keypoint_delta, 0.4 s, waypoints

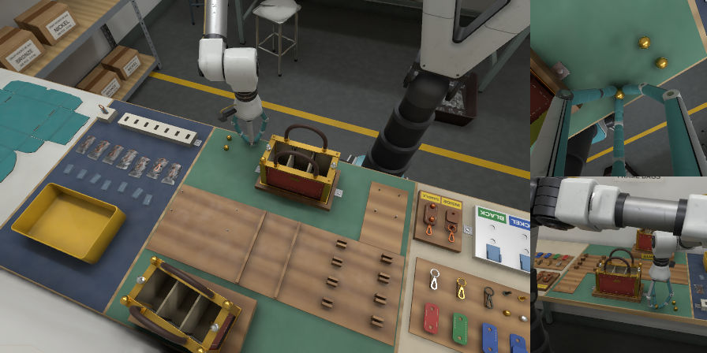R -67 731 570, 0 100 0, -9 0 100, 11, tips 0 -10 199, 11 7 199, -11 7 199. Base. Camera 740, -3 86 52, 100 4 0

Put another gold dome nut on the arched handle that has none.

R546355474508501514491501485t500507498i491494497m509494497 B500500500
